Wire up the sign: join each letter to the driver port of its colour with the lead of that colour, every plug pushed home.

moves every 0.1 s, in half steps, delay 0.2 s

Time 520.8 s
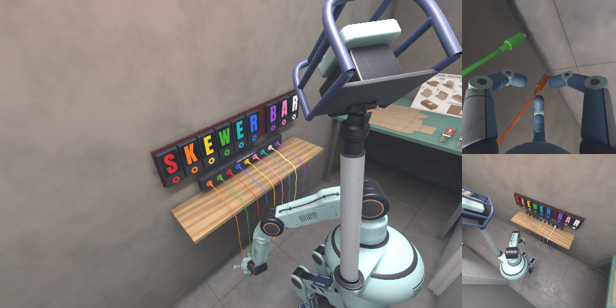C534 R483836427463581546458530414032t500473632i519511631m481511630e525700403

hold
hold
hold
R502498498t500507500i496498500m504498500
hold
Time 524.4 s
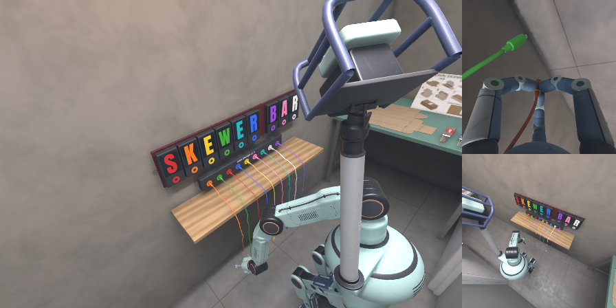C534 R483834427463581546458530414006t500488632i508505631m490507632e524698403

hold
hold
hold
hold
hold
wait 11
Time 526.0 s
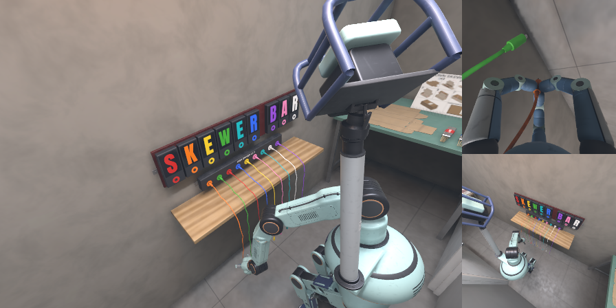C534 R483834427463581546458530414006t500488632i508504631m489506632e524698403

Ri481488481m522484477
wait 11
Rt500518484i481488482m522484476
hold
hold
hold
hold
hold
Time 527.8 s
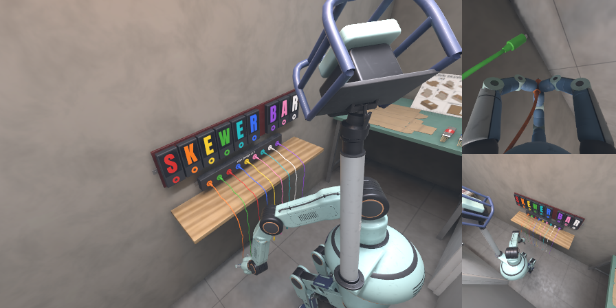C534 R483834427463581546458530414006t500488632i508504632m489506632e524698403

hold
hold
hold
Ri482489483
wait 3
R501486496498504502500t499519483i480488481m523484473
R501468492497510506500t499520482i480487480m524483472
R500446488496518512500i479487480
R501426482493524517500
R502418478490526521500m524483471
R502414478490528523500
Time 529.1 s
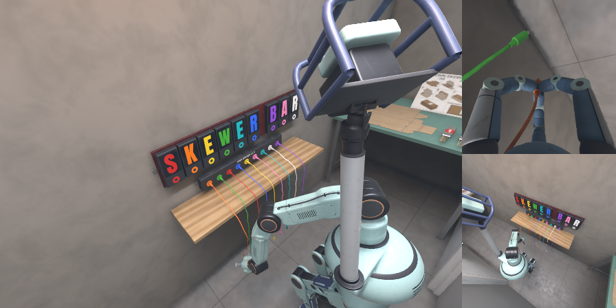C534 R484827426463580547450526417006t500488632i508504632m489506632e521691403

R500414478490528525500
R501416480490526525500
R501418480490524525500
R501420480489524527500
R501422480489522529500
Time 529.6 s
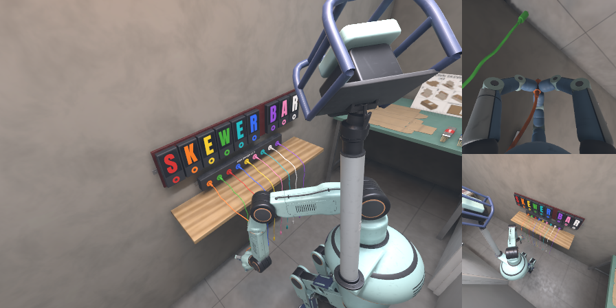C534 R484804420457576550428505431006t500488632i508504632m489506632e514669399

R501424480487522528500
R503424480487522528500
R503424480487520528500t500521483i475486473m527485473
R501426482485518528500
R501428482485518528500
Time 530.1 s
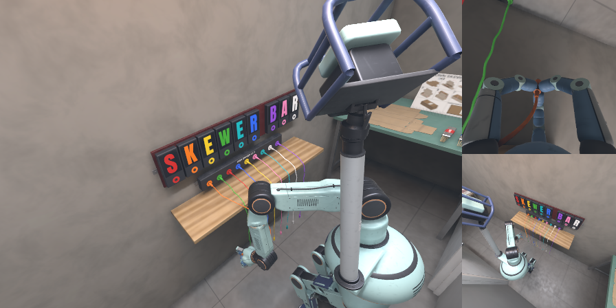C534 R484782414449569551417477449006t500488632i508504632m489506632e512652394

R501430482485516530500
R501430484483516530500t500521482i475486472m527484471
R501430484481516529500
R503432484481514529500
R503434484481514529500
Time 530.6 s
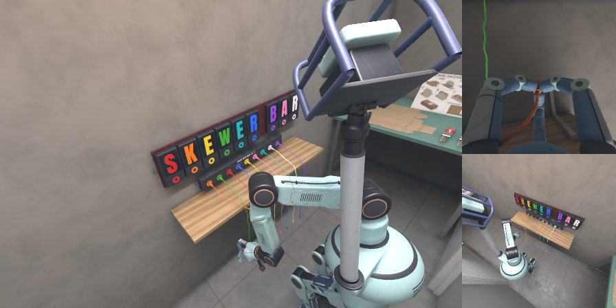C534 R484761409439562550421448468006t500488632i508504632m489507633e514636390

R500432486481514527500
R497424491483514528500
R494414497483516528500
R491408503483516528500
R489408506486516526500
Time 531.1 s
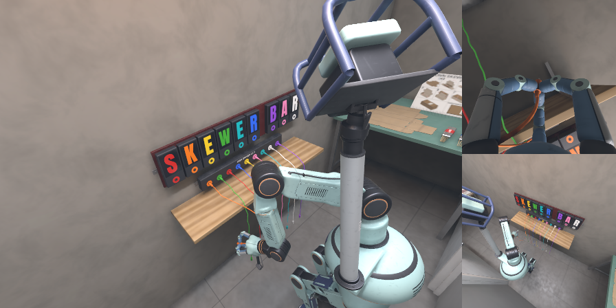C534 R484744405431554548434426488006t500488632i508504632m489507633e518622387

R493442505491510515500
R498480502
hold
hold
R500502500
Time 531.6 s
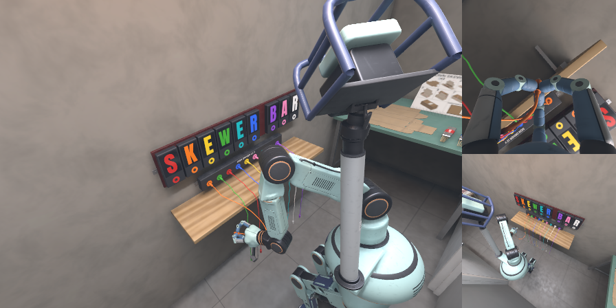C534 R482723406427546551449414505006t500488632i508505632m489507633e525608387

hold
hold
R493458503494508513500
R489416506486516526500
R490402509483518530500
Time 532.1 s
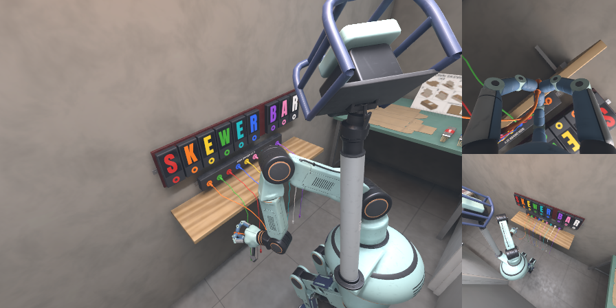C534 R482723406427546551449414505006t500488632i508505632m489507633e524608387

R490408509483516530500
R487410508483514530500
R488412508483514530500
R490412509483514530500
R489414506483514532500
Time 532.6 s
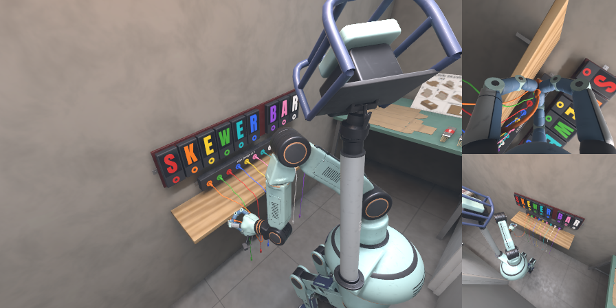C534 R479699408424535555475406524006t500488632i508505632m489507633e537591388

R489418506483512532500
R489420506483512530500
R488422508483512530500
R486428512483512532500
R475444526483514530500
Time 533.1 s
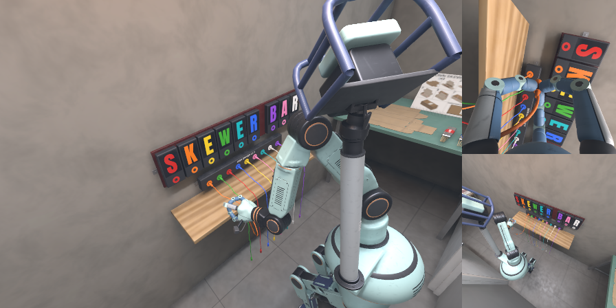C534 R476675410423523560506409542006t500488632i508505632m489507633e550579390

R463466540483516528500
R449486560482518525500
R441502575482520525500
R437508583484520526500
R433512584483518528500
